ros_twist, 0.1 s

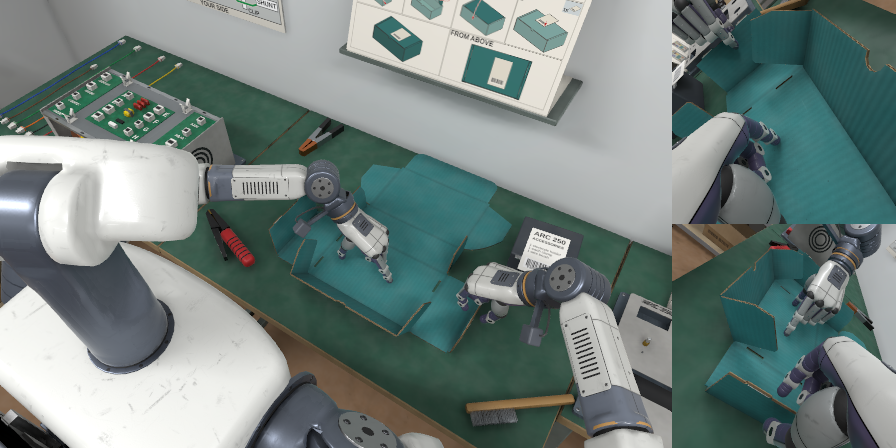R 496 -217 70, 1 12 -99, 5 99 12, 13, tips 15 27 124, 15 66 125, 7 44 74, -9 40 66, -21 39 60. L 510 28 13, 1 -1 -100, -1 100 -1, 72, tips 15 14 122, 15 -104 124, 6 -43 75, -10 -40 66, -22 -39 60. Base. Camera -25 -306 913, 51 39 -77, 55 -83 -5

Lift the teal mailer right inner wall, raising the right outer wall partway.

right_twist: {linear: {x: -0.001, y: 0.002, z: -0.011}, angular: {x: 0.00, y: 0.00, z: 0.00}}
right_gripper: {position: 0.013}
right_thumb: {thumb_x: 0.000, thumb_y: 0.000, thumb_z: 0.000}
right_index: {index_x: 0.000, index_y: 0.000, index_z: 0.000}
right_middle: {middle_x: 0.000, middle_y: 0.000, middle_z: 0.000}
right_ring: {ring_x: 0.000, ring_y: 0.000, ring_z: 0.000}
right_little: {little_x: 0.000, little_y: 0.000, little_z: 0.000}
left_twist: {linear: {x: 0.000, y: 0.000, z: 0.000}, angular: {x: 0.00, y: 0.00, z: 0.00}}
left_gripper: {position: 0.058}
left_thumb: {thumb_x: 0.000, thumb_y: 0.000, thumb_z: 0.000}
left_index: {index_x: 0.000, index_y: 0.000, index_z: 0.000}
left_middle: {middle_x: 0.000, middle_y: 0.000, middle_z: 0.000}
left_ring: {ring_x: 0.000, ring_y: 0.000, ring_z: 0.000}
left_little: {little_x: 0.000, little_y: 0.000, little_z: 0.000}
cmd_vel: {linear: {x: 0.000, y: 0.000}, angular: {z: 0.00}}
